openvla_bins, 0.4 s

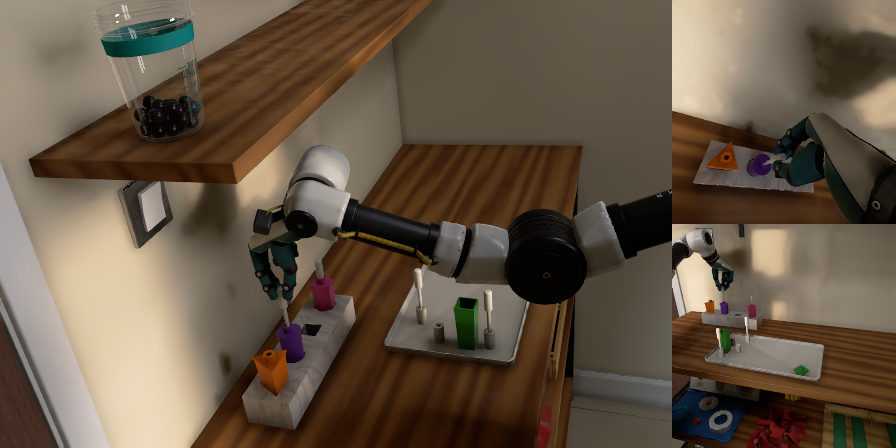R -87 102 1091, 13 90 41, -77 -16 61, 6, tips 15 33 125, 24 54 126, 6 55 125, -10 41 64, -21 39 58. Base. Camera 758, -14 -88 -46

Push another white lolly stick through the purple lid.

131 149 139 128 128 128 0 128 128 128 128 128 128 128 128 128 128 128 128 128 128 128 128 128 128
